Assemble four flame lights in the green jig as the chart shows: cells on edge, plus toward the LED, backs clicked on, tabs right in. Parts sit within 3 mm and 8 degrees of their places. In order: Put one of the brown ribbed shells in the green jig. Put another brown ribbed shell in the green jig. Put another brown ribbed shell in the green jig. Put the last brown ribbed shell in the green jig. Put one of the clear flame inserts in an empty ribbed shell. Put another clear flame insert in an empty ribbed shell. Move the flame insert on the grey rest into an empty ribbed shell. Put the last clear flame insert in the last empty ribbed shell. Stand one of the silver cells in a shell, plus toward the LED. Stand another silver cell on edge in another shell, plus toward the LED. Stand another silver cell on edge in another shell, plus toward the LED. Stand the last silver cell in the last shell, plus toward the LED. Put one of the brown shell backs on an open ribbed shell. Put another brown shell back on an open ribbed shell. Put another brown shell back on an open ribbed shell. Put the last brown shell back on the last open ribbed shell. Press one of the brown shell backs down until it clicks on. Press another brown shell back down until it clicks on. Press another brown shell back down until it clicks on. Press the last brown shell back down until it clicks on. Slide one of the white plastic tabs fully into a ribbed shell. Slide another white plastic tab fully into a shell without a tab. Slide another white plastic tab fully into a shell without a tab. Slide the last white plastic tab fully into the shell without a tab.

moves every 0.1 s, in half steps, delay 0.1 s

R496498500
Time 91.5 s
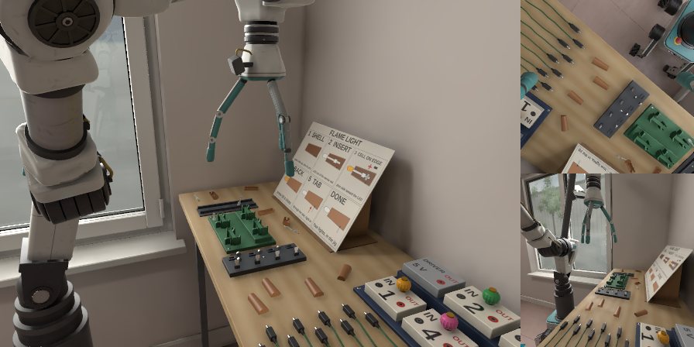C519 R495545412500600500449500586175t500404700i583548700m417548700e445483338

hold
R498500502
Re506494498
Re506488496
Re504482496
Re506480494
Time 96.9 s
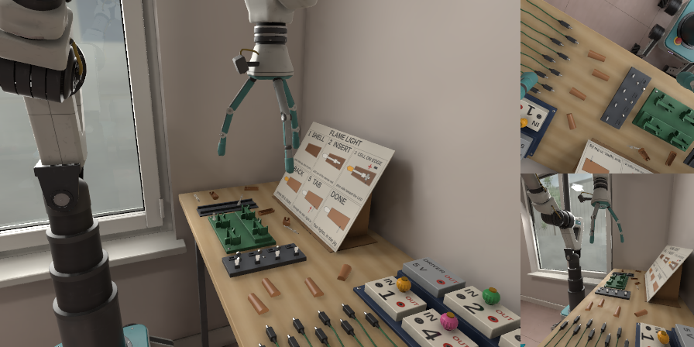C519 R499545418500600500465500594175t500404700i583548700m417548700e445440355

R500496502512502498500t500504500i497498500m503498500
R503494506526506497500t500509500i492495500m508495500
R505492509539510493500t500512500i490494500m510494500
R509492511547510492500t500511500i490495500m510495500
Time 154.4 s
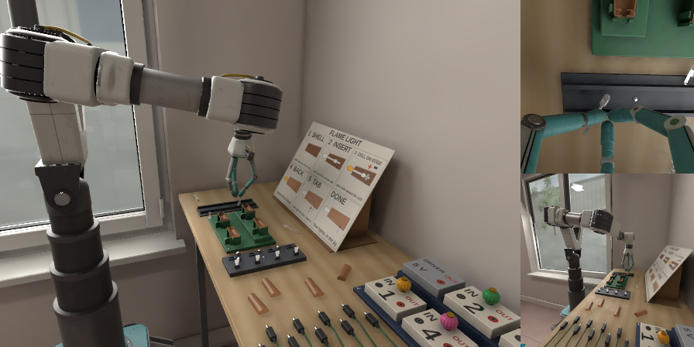C519 R477610525490599512402489514004t500492700i507504700m493504700e491523426

hold
hold
hold
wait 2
R498498498
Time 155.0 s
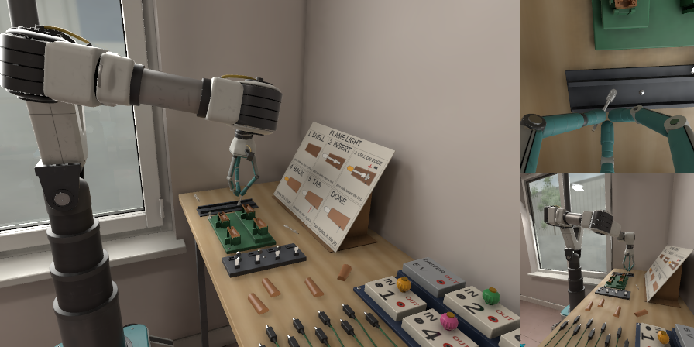C519 R478610526491599513402489519004t500492700i507504700m493504700e491523426

hold
hold
hold
R498518500500502500500
R498534500
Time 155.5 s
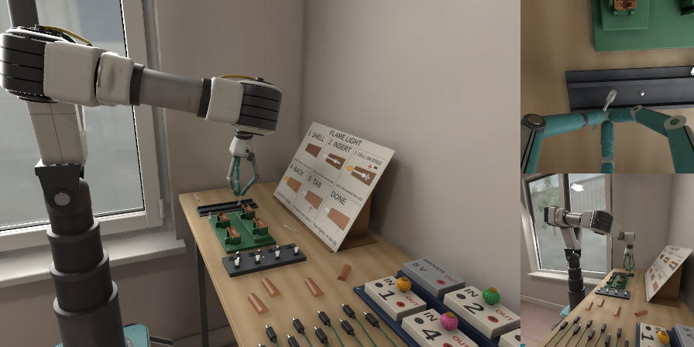C519 R478610526491599513402489519004t500492700i507504700m493504700e491523426

R498534500
R498516502500504500500
R497502504500514500500
R493496507500526500500
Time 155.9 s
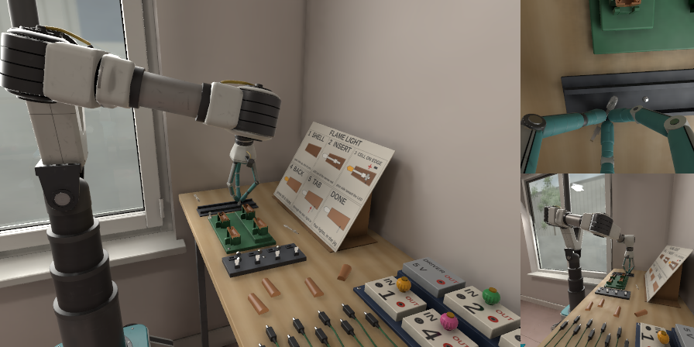C519 R478615526491599513403489521004t500492700i507504700m493504700e490526426

R491496509500534500500
R491498511500538498500e499504504
R491498511500538498500e499504506
R491500511500534500500e499502504
